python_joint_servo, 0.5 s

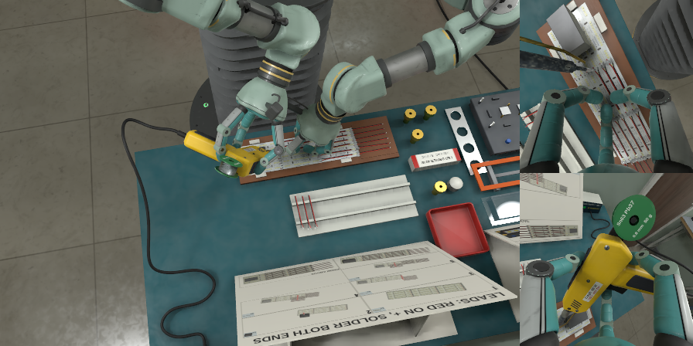R joints 120 2 -128 118 -144 114 25, 514 -118 205, 63 -53 -57, -65 -76 0, 63, tips 0 -42 146, 33 19 146, -34 20 146. L joints 87 28 -107 111 -115 64 -113, 432 25 26, 0 -33 -94, -100 0 0, 13, tips 0 15 133, 12 -7 133, -13 -7 133. Torso joints 337. Base. Camera 859 -129 951, -38 5 -92, 18 98 -2
right.servo_j([2.095, 0.028, -2.228, 2.061, -2.516, 1.998, 0.429])
right.gripper.move(0.063)
right.move_thumb(0.000, -0.042, 0.146)
right.move_index(0.033, 0.019, 0.146)
right.move_middle(-0.034, 0.020, 0.146)
left.servo_j([1.516, 0.491, -1.868, 1.944, -2.013, 1.119, -1.976])
left.gripper.move(0.013)
left.move_thumb(0.000, 0.015, 0.133)
left.move_index(0.012, -0.007, 0.133)
left.move_middle(-0.013, -0.007, 0.133)
torso.move(0.337)
base.move(0.000, 0.000, 0.000)

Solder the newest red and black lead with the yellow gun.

right.servo_j([2.092, 0.027, -2.231, 2.058, -2.517, 1.997, 0.428])
right.gripper.move(0.049)
right.move_thumb(0.001, -0.012, 0.137)
right.move_index(0.005, -0.010, 0.129)
right.move_middle(-0.019, 0.011, 0.142)
left.servo_j([1.510, 0.500, -1.862, 1.947, -2.010, 1.108, -1.980])
left.move_thumb(0.000, 0.014, 0.132)
